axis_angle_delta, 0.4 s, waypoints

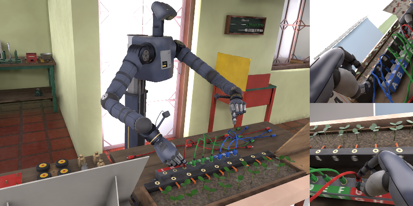R 550 -538 63, 45 54 -71, 77 -64 1, 0, tips 11 36 124, 18 57 127, 7 45 63, -10 43 56, -22 41 51. L 642 -188 156, 30 -57 -77, -18 76 -63, 15, tips 15 -26 124, 15 -68 125, 7 -44 74, -10 -40 66, -22 -39 60. Base. Camera 919 -1349 611, -51 80 -32, 83 55 4

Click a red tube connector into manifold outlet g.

right position: 0.1 -0.1 -0.4; rotation: -0.96 -0.26 -0.04 0.3; gripper: 0.0; thumb: 0.9 2.8 -1.2; index: 0.4 -2.7 -1.3; middle: 0.0 0.0 0.1; ring: 0.0 0.0 0.1; little: 0.0 0.0 0.0
left position: 0.1 0.0 -0.1; rotation: 0.57 0.82 0.07 0.1; gripper: 1.5; thumb: 0.0 0.0 0.0; index: 0.0 0.0 0.0; middle: 0.0 0.0 0.0; ring: 0.0 0.1 0.0; little: 0.0 0.0 0.0
base: 0.0 0.0 0.0
